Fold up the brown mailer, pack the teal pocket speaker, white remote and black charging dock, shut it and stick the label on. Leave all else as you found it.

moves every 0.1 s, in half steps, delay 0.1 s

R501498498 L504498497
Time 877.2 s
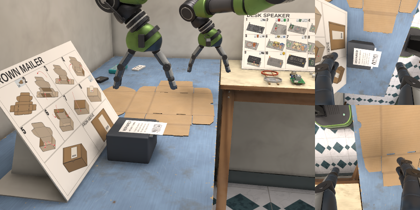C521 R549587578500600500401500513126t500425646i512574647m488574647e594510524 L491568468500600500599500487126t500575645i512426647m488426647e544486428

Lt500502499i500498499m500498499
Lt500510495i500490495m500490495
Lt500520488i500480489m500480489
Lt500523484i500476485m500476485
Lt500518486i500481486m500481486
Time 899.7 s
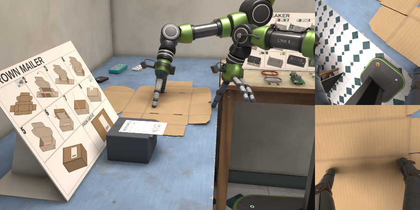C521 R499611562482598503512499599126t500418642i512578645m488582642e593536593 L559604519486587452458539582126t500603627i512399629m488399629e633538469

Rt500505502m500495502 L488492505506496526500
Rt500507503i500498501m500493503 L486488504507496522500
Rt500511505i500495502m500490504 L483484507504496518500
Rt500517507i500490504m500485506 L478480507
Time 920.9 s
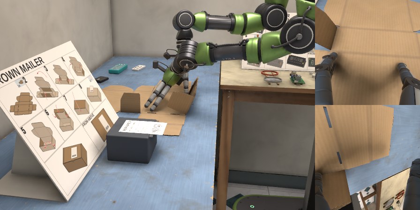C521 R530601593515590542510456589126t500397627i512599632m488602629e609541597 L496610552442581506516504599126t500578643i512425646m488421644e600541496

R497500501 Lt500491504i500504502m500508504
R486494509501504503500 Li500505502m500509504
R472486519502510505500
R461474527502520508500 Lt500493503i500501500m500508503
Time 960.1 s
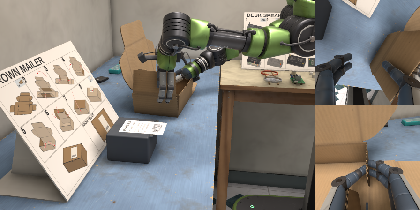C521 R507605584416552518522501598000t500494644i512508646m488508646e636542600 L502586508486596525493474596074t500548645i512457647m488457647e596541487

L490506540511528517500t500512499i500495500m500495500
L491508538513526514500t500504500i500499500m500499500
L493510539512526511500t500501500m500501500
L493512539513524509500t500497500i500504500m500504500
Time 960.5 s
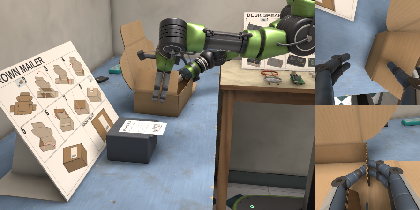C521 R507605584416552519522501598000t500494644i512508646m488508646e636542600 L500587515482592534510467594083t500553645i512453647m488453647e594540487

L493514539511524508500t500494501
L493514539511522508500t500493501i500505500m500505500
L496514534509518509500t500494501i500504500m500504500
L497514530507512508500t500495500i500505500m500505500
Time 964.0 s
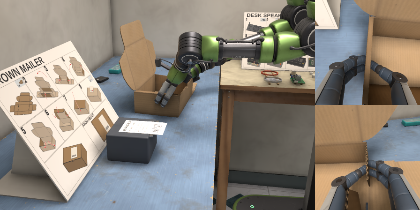C521 R507605584416551518522501598000t500493644i512509646m488508646e636542600 L503601524454588513528500596003t500510642i512490644m488490644e608542490

Rt500498500i500503500m500503500
Rt500498500i500504500m500504500
Rt500491500i500508500m500509500
R501504498t500486501i500509501m500510501
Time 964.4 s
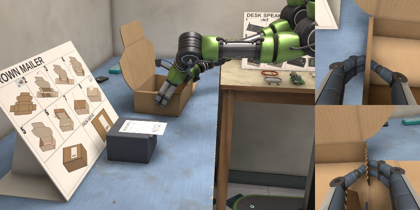C521 R508605584417552518522501598007t500489644i512513646m488513646e636542600 L503601524454588513528500596003t500510642i512490644m488490644e608542490

Rt500485501
Rt500488500i500504500
Rt500497500i500502500
R501496498503504504500t500502500
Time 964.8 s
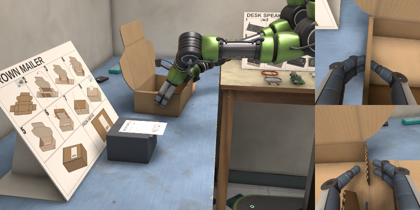C521 R508605584417552518522501598029t500474645i512520647m488520647e636542600 L503601524454588513528500596003t500510642i512490644m488490644e608542490

R501484498502504501500t500504501i500501500 Li500520490m500517493
R502466496500506496500
R503444495498508490500
R506430497497508485500t500501500
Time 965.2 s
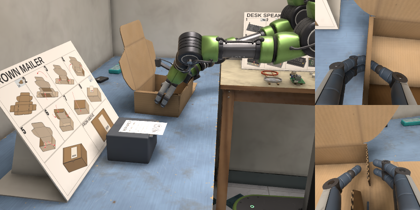C521 R508599583419555520524501597026t500477646i512521647m488520647e638542601 L503601524454588513528500596003t500510642i512490644m488490644e608542490

R507422499498508483500
R505430491489508483500
R500444475477504483500
R497460460466502484500
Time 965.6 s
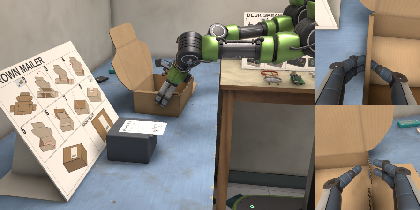C521 R508589581425564518528506596026t500478646i512521647m488520647e639542601 L503601524454588513528500596003t500510642i512490644m488490644e608542490

R493466449458498485500
R492470446454498484500
R492470443453498486500
R492472443453498486500
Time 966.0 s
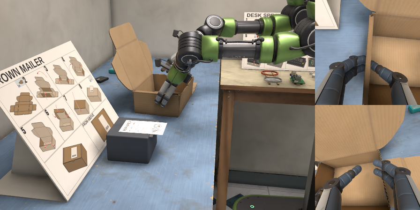C521 R507585573430572502528525593026t500478646i512521647m488521647e636542600 L503601524454588513528500596003t500510642i512490644m488490644e608542490

R490472442453498486500
R484478437453498486500
R475486432453498486500
R467492426453498486500 Lt500484492
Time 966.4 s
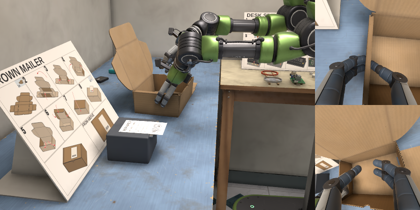C521 R505581562436575482530546583026t500478646i512521647m488521647e631542600 L503601524454588513528500596003t500510642i512490644m488490644e608542490

R463494424453498486500
R462496423453498486500
R462496423453498486500
R462498423453498486500
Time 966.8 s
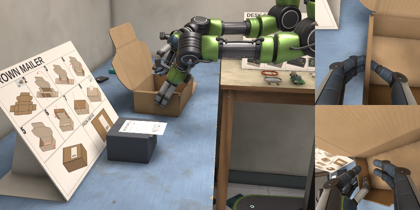C521 R498581549442572462534564569026t500478646i512521647m488521647e621542598 L503601524454588513528500596003t500510642i512490644m488490644e608542490

R461496425453498486500
R460502422457498486500
R460508418464498487500
R464516419474498493500
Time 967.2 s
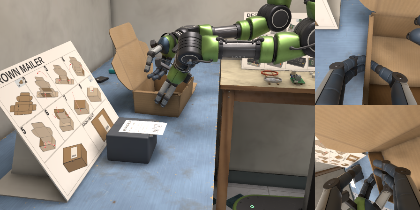C521 R491581536448564444539576552026t500478646i512521647m488521647e610541595 L503601524454588513528500596003t500510642i512490644m488490644e608542490

R470520429484500496500 Lt500484493i500521489m500517492
R478526448
R487532468
R496534486 L504510500
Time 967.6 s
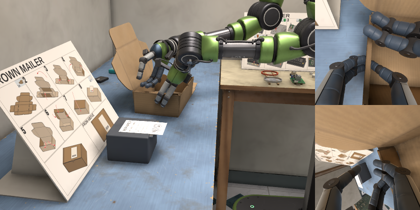C521 R487585526449561440540579547026t500478646i512521647m488521647e601539592 L503601524454588513528500596003t500510642i512490644m488490644e608542490

R501532498 L504514500
R503528504 L504518500
R503530506m500504501 L504520502
R503530504i500504501m500507502 L504524502
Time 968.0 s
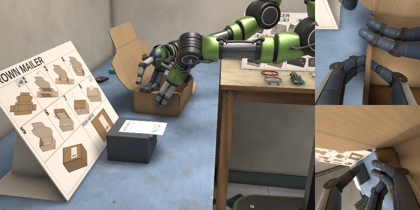C521 R487588526449561439540579547018t500478646i512515645m488512644e599538591 L503602524454588513528501596003t500510642i512490644m488490644e608542490

R501530503i500507502m500511503 L504526500t500480488i500516493m500515493
R500528500i500510503m500515504 L504528500
R500528500i500512504m500518505
Ri500514504m500521506 L504526500
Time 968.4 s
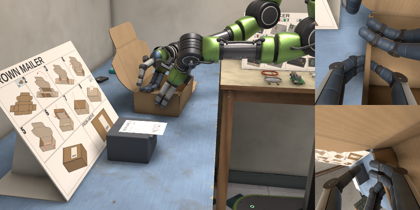C521 R487589526449561439540579546016t500478646i512512644m488509643e599538591 L503602524453587513528501596003t500509641i512489644m488489644e608542490

Ri500516504m500524506
Ri500518505m500526507
Ri500520505m500529507
Ri500521505m500531506
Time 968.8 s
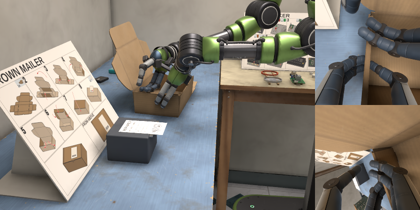C521 R487589526449561439540579546017t500478646i512514645m488511644e599538591 L503602524453587513528501596003t500509641i512489644m488489644e608542490

Ri500522505m500532506
Ri500523505m500533505
Ri500524505m500534505
Ri500524504m500535504
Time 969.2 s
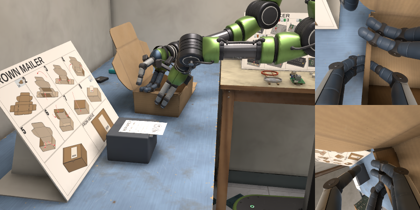C521 R487588526449561439540579546020t500478646i512517646m488514646e599538591 L503602524453587513528501596003t500509641i512489644m488489644e608542490

Ri500524504m500535503
Ri500524504m500536503
Ri500524504m500536502
Ri500524504m500536502
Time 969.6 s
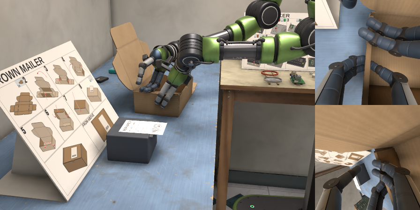C521 R487588526449561440540579546023t500478646i512519646m488517646e599538591 L503602524453587513528501596003t500509641i512489644m488489644e608542490

Ri500525504m500537502
Rm500537501
hold
R502528501m500537501
R502518501m500537501
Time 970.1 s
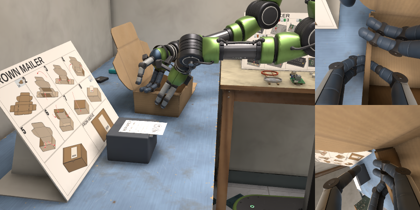C521 R487587526448561440540579546026t500478646i512522647m488520647e599538591 L503602524453587513528501596003t500509641i512489644m488489644e608542490

R502500501m500537501
R504480502t500498500i500524502m500536500 Lt500483492i500516494m500514495
R512476516505498498500t500490500i500530499m500542496 Lt500492497i500507498m500507498
R524482536512498499500t500482500i500535495m500545492 Lt500501500i500500501m500500501
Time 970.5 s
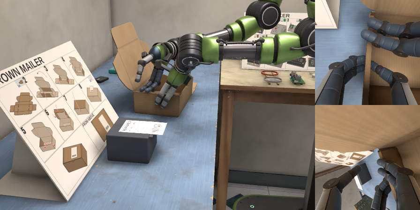C521 R487583526449562440540578548054t500472646i512543649m488543647e601539591 L503603524454588513528500596005t500510641i512489644m488489644e608542490

R541490567523496499500t500476499i500537491m500547487 Lt500502500i500498500m500498500
R557492594534494500500t500474499i500518496m500548484 Lt500502500i500497500m500497500
R565482612540492501500t500473500i500507501m500508500 Lt500503500i500497499m500497499
R572484620543494500500t500473500i500506503m500495508 Lt500503500i500497500m500497500
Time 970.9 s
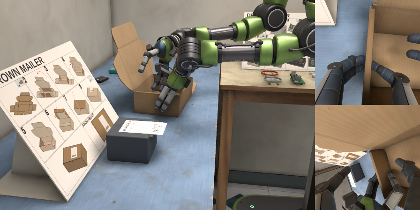C521 R494582538451571449538570560115t500444646i512569644m488584637e612542596 L503605524455588513528500596010t500513642i512486644m488486644e608543490

R573486623546494499500t500483500i500503503m500491509
R573488623546494499500t500490499i500503501m500493505 Lt500505502i500495501m500495501
R563490620546492499500m500495503 L500488500t500506503i500494502m500494502
R553494617548492499500 L500468500t500507503
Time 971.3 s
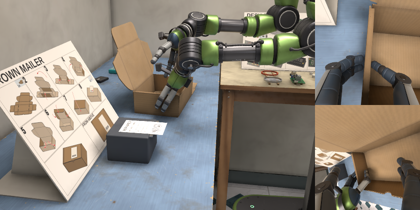C521 R507580561453582468535551579126t500425645i512574646m488575646e624543599 L503604524455588513528500596022t500519644i512480646m488480645e608542490

R545496612548492499500 L502438501t500505502i500496501m500496501
R541498610551494498500 L503410504t500501501i500500501m500500501
R537498608551494498500 L501410523499500497500i500501500
R537500608551492498500 L499430554498500495500t500491497i500507498m500507498
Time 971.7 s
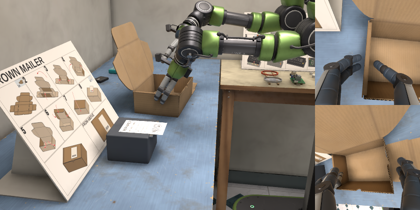C521 R513580579454589490532527591126t500425645i512574646m488574647e630542599 L503591526455589513528500596025t500521645i512479646m488479646e609542490

R536500607550492500500 L495460581496500491500t500497500i500504500m500504500
R536500607548492499500 L491486597493500487500t500496499i500503499m500504499
R539504598537504495500 L483516591482500486500t500497500i500503500m500503500
R542508583520520488500 L473546572471500487500t500502501i500499501m500499501
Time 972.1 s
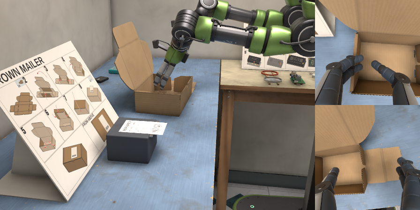C521 R519580594455589509529505595126t500425645i512574646m488574647e634542598 L502589539461592509528503596016t500516644i512484646m488484646e602542493

R545514569506536485500 L476574546471500491500t500497500i500503500m500503500
R544514562498544483500 L486596522480500496500t500503502i500499501m500499501
R545516560496546482500 L496592507t500502501
R546516558494546481500 L501574498
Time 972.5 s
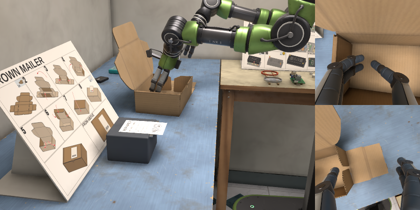C521 R526583606467593518549500587126t500425645i512574646m488574647e638542597 L498603544464593496528514595017t500517646i512484647m488484647e593540497

R548516559493546483500 L501552498500500500500
R545516560495546484500 L503542499
R544516562495546484500 L502530501
R545516560495546484500
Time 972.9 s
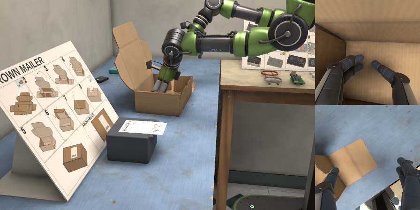C521 R535585617483596522572497569126t500425645i512574646m488574647e640541596 L498609545464593497528514595016t500516644i512483647m488483647e592539498

R539518555494546481500
R531518544494546481500 Lt500504502
R522516532493544478500
R516514522493544478500 Lt500505502
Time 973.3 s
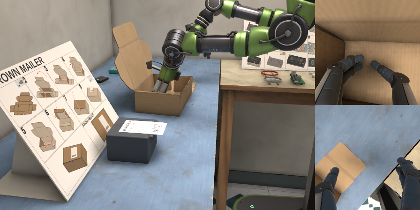C521 R541588624499598520587491549126t500425645i512574646m488574647e638542595 L498609545464593497528514595016t500515644i512483647m488482646e592539498

R511514517493544478500 Lt500506503
R509514514493544478500
R510514512493544478500 Lt500507503
R508514511493544478500 Lt500508503
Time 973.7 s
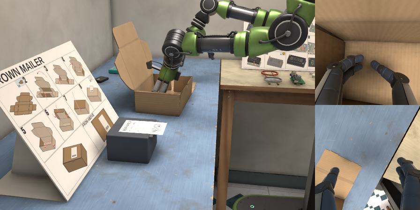C521 R543591626515598514595482527126t500425645i512574646m488574647e633542597 L498609545464593497528514595016t500515644i512483647m488482646e592539498

R509536509496536482500
R505564507498526487500 Lt500509504m500501500
R504576505498514492500
R501566503 Lt500510504
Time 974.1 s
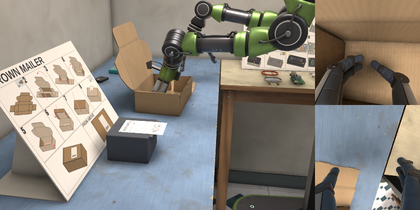C521 R544599627524597509596475514126t500425645i512574646m488574647e629542598 L498609545464593497528514595016t500515644i512483647m488482647e592539498

R498550499 Lt500511504
R499540497
R497530489 Lt500512504
R493520478 L503520495t500513504
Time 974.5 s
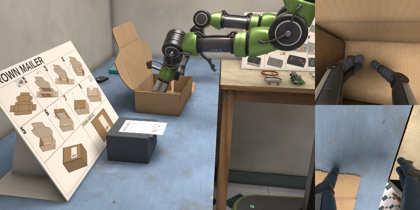C521 R544606627524597508596475513126t500425645i512574646m488574647e629542598 L498609545464593497528514595016t500516645i512483647m488482647e592539498

R493510476 Lm500501500
R496508478 Lt500514505
R499508481t500498500
Rt500497499 Lt500515505m500501500
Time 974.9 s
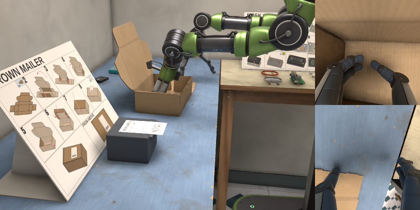C521 R543606626522597509597477510126t500428647i512574646m488574647e630542598 L498609545464593497528514595015t500515645i512483647m488483647e592539498

Rt500496499 Lt500516505
Rt500495498 Lt500517504
Rt500494498 Lt500518504m500499500
Lt500518504
Rt500493497 Lt500519504
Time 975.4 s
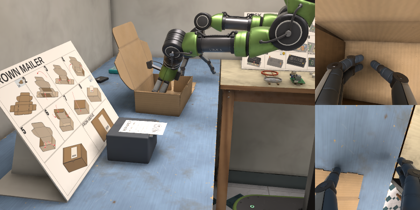C521 R543606625522597509597477509126t500428647i512574646m488574647e630542598 L498609545464593497528514595016t500516645i512483647m488483647e592539498

R502508492497488494500
R505508496494486494500t500492496 Lt500519505
R505506496487486495500t500492496 Lt500519505
R502506496478488495500t500492496 Lt500520505
R500504496471490496500
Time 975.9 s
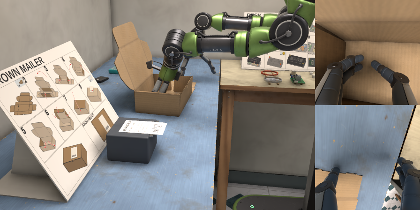C521 R544607626522597507597477512126t500425646i512574646m488574647e629542598 L498609544464593497528514595017t500517645i512483647m488483647e592540498

R498502495467490498500
R498502495466492500500 Lt500521505
R497500494466492500500
R497498494466490500500 Lt500522505
